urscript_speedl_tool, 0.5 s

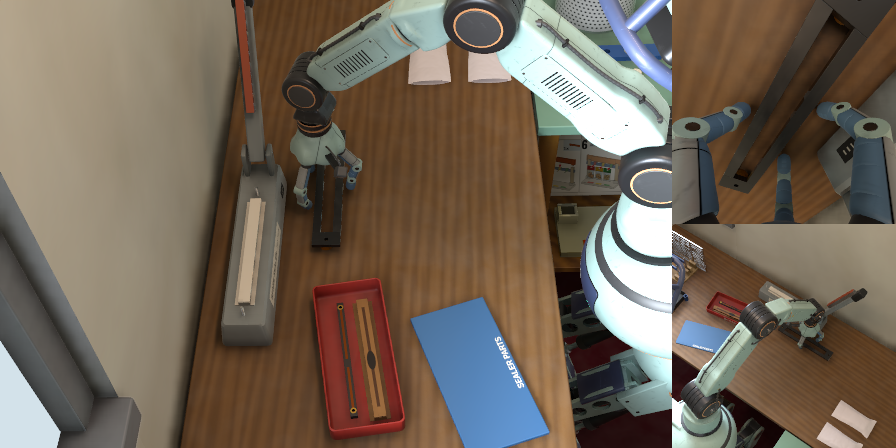R -124 1291 1147, 0 100 0, -100 0 4, 84, tips 0 -50 147, 43 25 147, -43 25 147. Base. Camera 1317, -6 77 63, 100 8 0

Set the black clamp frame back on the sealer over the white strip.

speedl(in_tool([0.001, -0.002, 0.000, 0.00, 0.00, -0.02]), a=5)
rq_move(164)
set_thumb([0.000, 0.025, -0.004])
set_index([-0.027, -0.017, -0.007])
set_middle([0.027, -0.017, -0.007])
set_base([0.000, 0.000, 0.000])
